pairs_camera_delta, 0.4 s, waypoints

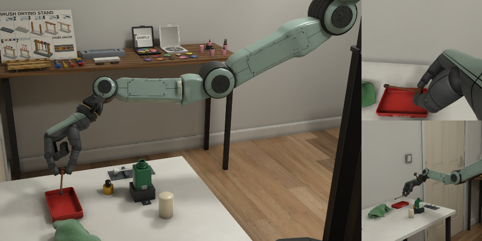R -327 133 1258, 7 97 -22, -99 4 -15, 5, tips 20 38 148, 21 72 150, 8 54 75, -14 52 68. Camera 685, 2 -93 -37

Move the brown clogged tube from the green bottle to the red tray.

position x=-1 y=+23 z=+9 rotation rx=+0.1 ry=+0.0 rz=+0.0 grip=-5 thumb thumb_x=+1 thumb_y=+12 thumb_z=-3 index index_x=+2 index_y=-14 index_z=-5 middle middle_x=+0 middle_y=+0 middle_z=+1 ring ring_x=+0 ring_y=+0 ring_z=+0
